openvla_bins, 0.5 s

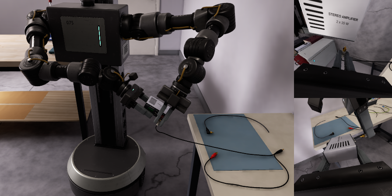R 20 47 920, 81 59 1, -28 40 -87, 70. L 43 83 825, -53 83 16, 84 54 -7, 10. Camera 600, 1 -87 -49

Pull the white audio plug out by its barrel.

128 128 127 128 128 128 139 125 132 120 128 128 128 0
